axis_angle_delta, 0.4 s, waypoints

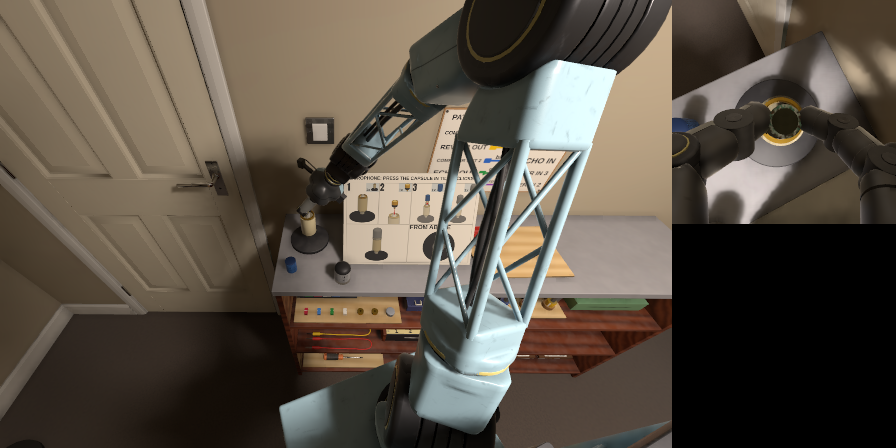R 684 29 1012, 44 33 -84, 65 -76 4, 18, tips 0 -21 174, 30 98 175, 0 20 177, -30 97 176. Camera 16 176 1623, 65 -24 -72, -34 -94 0

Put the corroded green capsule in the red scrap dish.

position: -2.5 2.0 4.0; rotation: -0.29 0.28 -0.92 0.3; gripper: 0.5; thumb: 0.0 2.6 -1.2; index: 0.0 -0.2 0.1; middle: 0.0 -4.0 -2.2; ring: 0.0 -0.2 0.0
